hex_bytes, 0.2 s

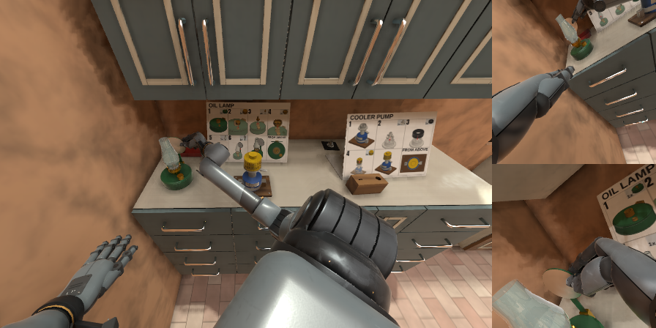R -279 429 628, -93 33 14, 11 -11 99, 0, tips 17 40 123, 24 53 125, 6 52 124, -14 43 57. L -307 488 117, -5 99 12, 30 13 -95, 29, tips 58 -103 74, 34 -145 95, 6 -153 102, -22 -144 97. Base. Head -52 41. Camera 591, 0 66 75, 100 0 0

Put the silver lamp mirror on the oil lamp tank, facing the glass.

7DD7FE812800800800FFF800800800800800800800800800800800800800800800800800800B29800800800800800800800800800800800800800800800800800
